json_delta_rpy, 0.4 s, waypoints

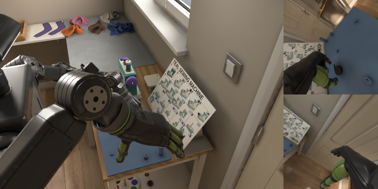R 360 -335 511, 0 0 -100, 100 0 0, 96, tips 15 -12 123, 21 106 124, 4 106 125, -13 107 122, -28 104 102. L 473 207 56, 32 9 -94, -26 97 1, 33, tips 15 -13 124, 15 -80 125, 6 -43 74, -10 -40 66, -21 -40 59. Base. Camera 261 -632 930, 22 73 -64, 96 -30 -1

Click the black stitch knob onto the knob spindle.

{"right": {"position": {"x": -0.1, "y": 0.0, "z": 0.0}}, "left": {"position": {"x": 0.2, "y": 0.1, "z": -31.1}, "thumb": {"thumb_x": 0.0, "thumb_y": -0.3, "thumb_z": 0.0}, "index": {"index_x": 0.0, "index_y": -0.2, "index_z": 0.0}, "middle": {"middle_x": -0.6, "middle_y": 0.0, "middle_z": -0.1}, "ring": {"ring_x": 0.6, "ring_y": 0.0, "ring_z": -0.3}, "little": {"little_x": 0.3, "little_y": 0.0, "little_z": 0.0}}}
